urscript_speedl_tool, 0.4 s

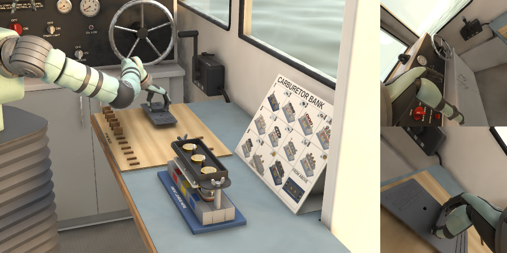R -123 737 1930, 0 100 0, 96 0 30, 37, tips 13 13 104, 18 65 105, 4 61 105. L -670 404 2167, 0 100 0, -63 0 -78, 81, tips 13 10 103, 18 -89 104, 3 -89 105. Base. Camera 786, 0 39 92, 100 0 0

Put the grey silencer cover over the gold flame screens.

speedl(in_tool([-0.192, -0.010, -0.077, 0.00, 0.00, 0.00]), a=5) # right
rq_move(184) # right
set_thumb([0.000, 0.000, 0.000]) # right
set_index([0.000, 0.000, 0.000]) # right
set_middle([0.000, 0.000, 0.000]) # right
speedl(in_tool([0.001, 0.001, -0.001, 0.00, 0.00, 0.00]), a=5) # left
rq_move(0) # left
set_thumb([0.000, 0.000, 0.000]) # left
set_index([0.000, 0.000, 0.000]) # left
set_middle([0.000, 0.000, 0.000]) # left
set_base([0.000, 0.000, 0.000])
